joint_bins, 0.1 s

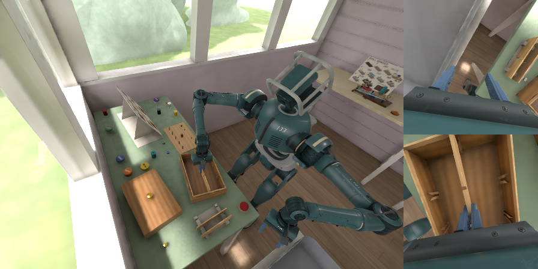R joints 93 34 -105 101 -87 65 -12, 462 -86 64, 4 20 -98, 97 -22 0, 4. L joints 106 79 -101 117 -95 85 56, 417 370 159, 21 5 -98, 31 -95 1, 70. Torso joints 373. Base. Camera 827 399 949, -41 -59 -70, -86 51 8

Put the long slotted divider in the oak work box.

124 127 126 126 125 125 128 1 128 128 128 128 128 128 128 162 128 128 128 128
